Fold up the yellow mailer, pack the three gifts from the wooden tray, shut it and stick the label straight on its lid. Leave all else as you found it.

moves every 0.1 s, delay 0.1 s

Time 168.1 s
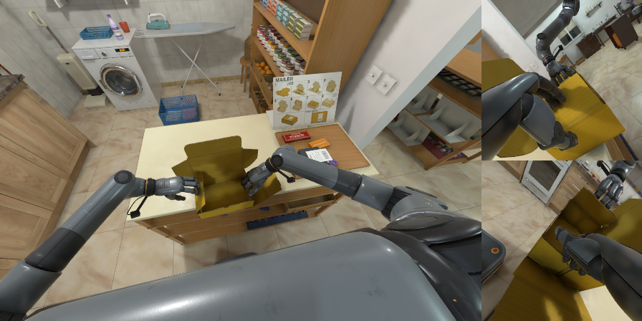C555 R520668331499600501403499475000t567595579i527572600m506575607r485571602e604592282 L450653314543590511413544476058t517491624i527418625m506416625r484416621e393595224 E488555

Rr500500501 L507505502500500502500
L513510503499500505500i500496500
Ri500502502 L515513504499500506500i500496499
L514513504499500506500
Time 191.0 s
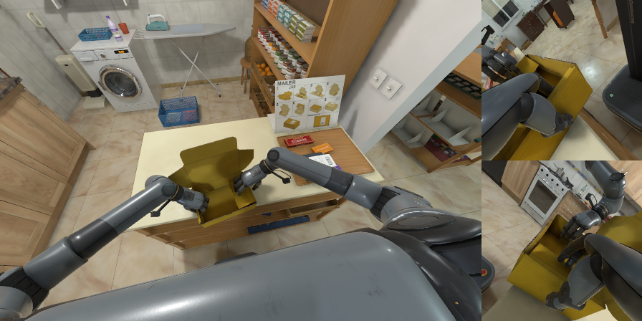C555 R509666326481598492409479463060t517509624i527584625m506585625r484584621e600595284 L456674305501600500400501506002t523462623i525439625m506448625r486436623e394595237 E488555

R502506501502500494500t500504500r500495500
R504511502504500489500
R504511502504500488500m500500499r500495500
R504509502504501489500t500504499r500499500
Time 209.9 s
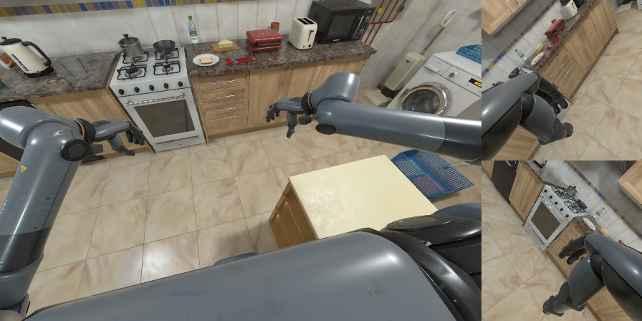C555 R537598357495600507439492579077t516500624i528594625m506593624r483593621e624543276 L417597330502600507479508403026t516475624i525432625m506432624r485431621e393594227 E488555

L501497494501500501500 B457500500
R501497495 B449500500
B443500500
B438500500
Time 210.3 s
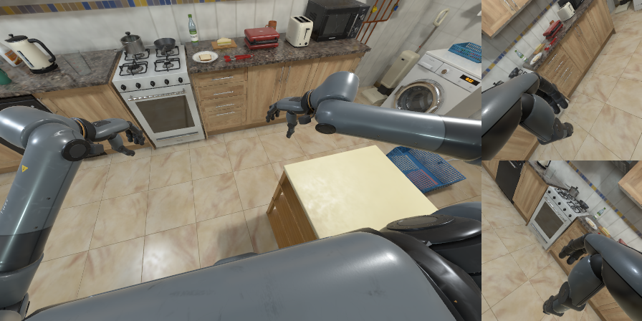C555 R537598357495600507439492579077t516500624i528594625m506593624r483593621e623543280 L417597331502600508479508403026t516475624i525432625m506432624r485431621e392595231 E488555

B435500501
B435500501
B436500501
B438500500
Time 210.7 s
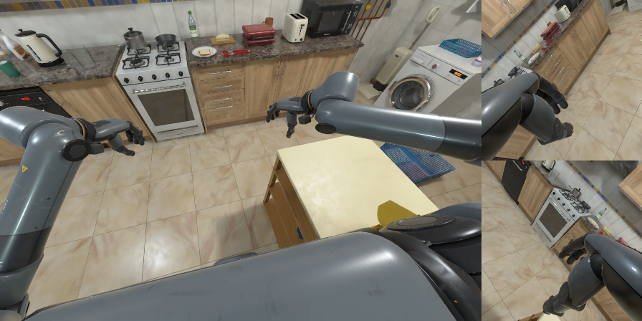C555 R537598357495600507439492579077t516500624i528594625m506593624r483593621e623543281 L417597331502600508479508403026t516475624i525432625m506432624r485431621e392595231 E488555

B443500500
B450500500
B458500500
B467500500
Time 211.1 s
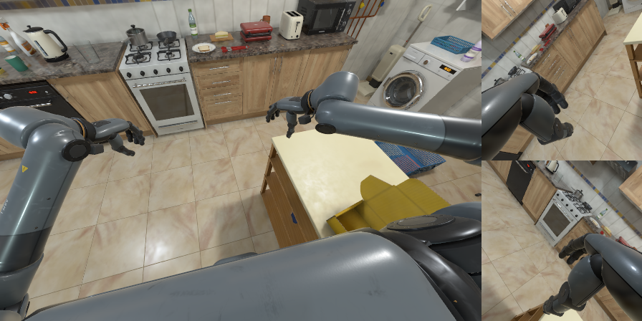C555 R537597358495600507439491579077t516500624i528594625m506593624r483593621e623543280 L417597331501600509479509403026t516475624i525432625m506432624r485431621e392595231 E488555

B478500500
B489500500
B497500498
B500500492
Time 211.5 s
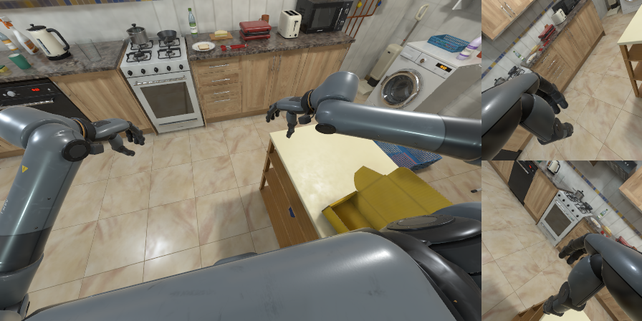C555 R537597358495600507439491579077t516500624i528594625m506593624r483593621e623543278 L417597331501600509479509403026t516475624i525432625m506432624r485431621e392595229 E488555

B501500483
B501500474
R503499497 L502498498 B500500465
B500500458
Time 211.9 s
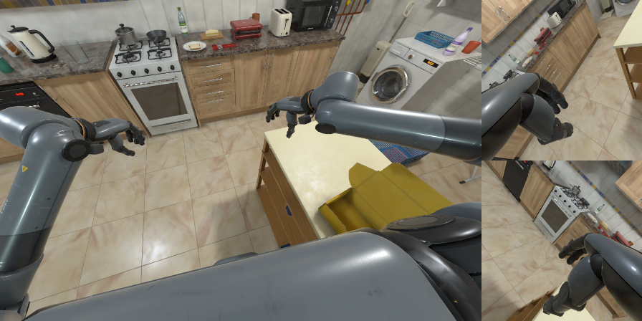C555 R537598357495600507439492579077t516500624i528594625m506593624r483593621e623543278 L417597331502600508479508403026t516475624i525432625m506432624r485431621e393595226 E488555

L502500500 B500500452
B500500446
B500500440
B500500435
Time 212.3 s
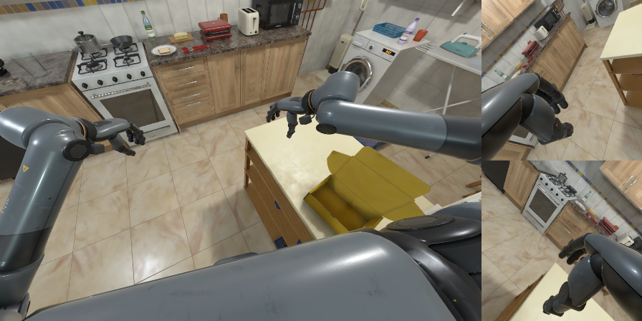C555 R538598357495600507439492579077t516500624i528594625m506593624r483593621e623543279 L418597331502600508479508403026t516475624i525432625m506432624r485431621e393595225 E488555

L501499499 B500500429
R502499499 B500500426
L501499500 B500500422
B500500420
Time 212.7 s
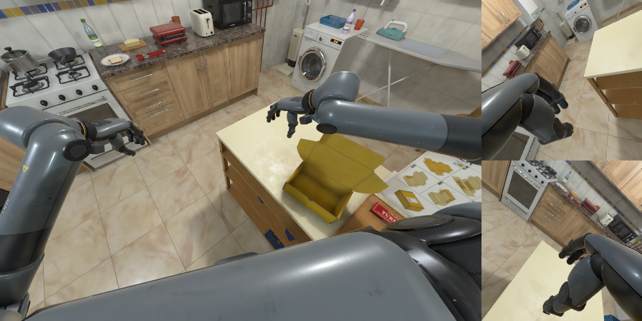C555 R538597357495600507439492579077t516500624i528594625m506593624r483593621e622542280 L418597331502600508479508403026t516475624i525432625m506432624r485431621e392595225 E488555

L500500500 B500500418
B500500417
R501500499500501500500 B500500417
B500500418
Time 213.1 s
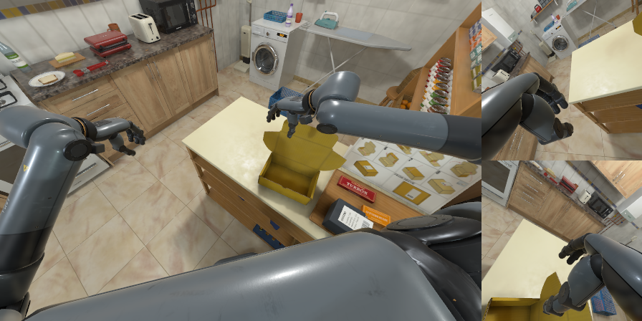C555 R538597357495600507439492579077t516500624i528594625m506593624r483593621e622542280 L418597331502600508479508403026t516475624i525432625m506432624r485431621e392595224 E488555

B500500421
R499500500 B500500423
B500500427
B500500432
